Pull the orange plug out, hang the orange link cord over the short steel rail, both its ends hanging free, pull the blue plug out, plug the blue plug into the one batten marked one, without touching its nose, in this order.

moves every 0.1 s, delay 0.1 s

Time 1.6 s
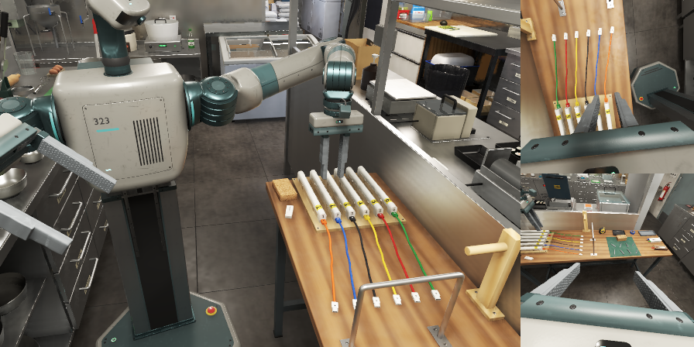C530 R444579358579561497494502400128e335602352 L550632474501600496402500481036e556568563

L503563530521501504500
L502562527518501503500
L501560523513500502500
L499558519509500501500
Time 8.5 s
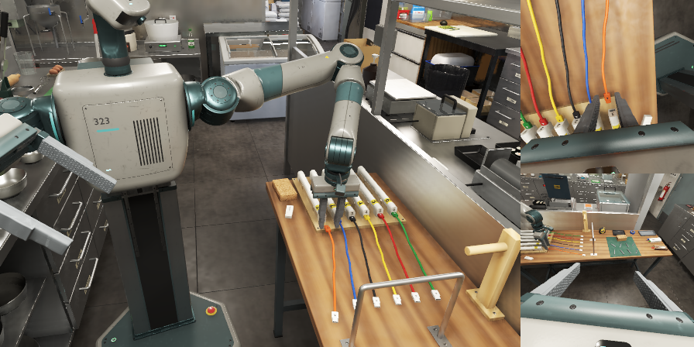C530 R444579358579561497494502400128e335602352 L553680483499599510400500490036e564571550

L499508501
hold
hold
hold
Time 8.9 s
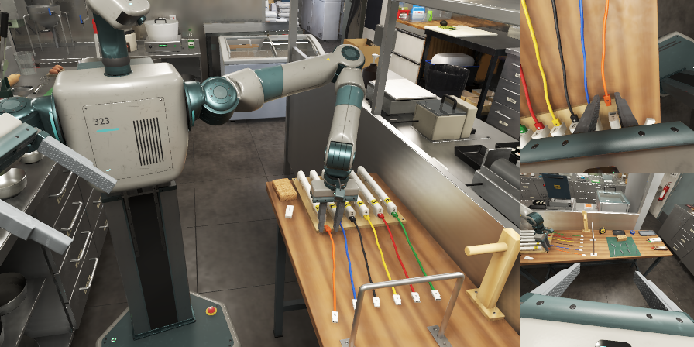C530 R444579358579561497494502400128e335602352 L553683483499599510400500490036e565572549

L498499501500500500464
hold
hold
hold
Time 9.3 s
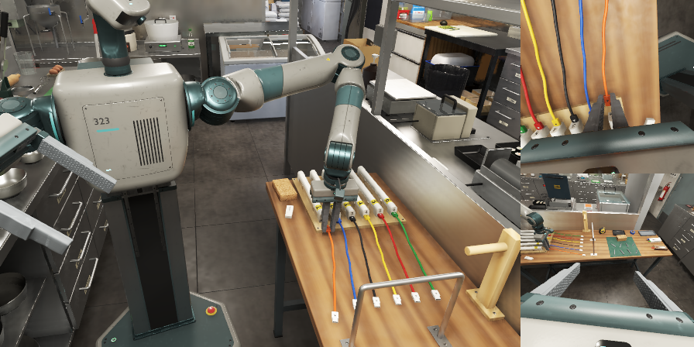C530 R444579358579561497494502400128e335602352 L553683483499599510400500490015e565572549

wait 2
L500491499
L500480496
L501462490
L501448483499501499500e497497506
L503439476498503497500e499503502
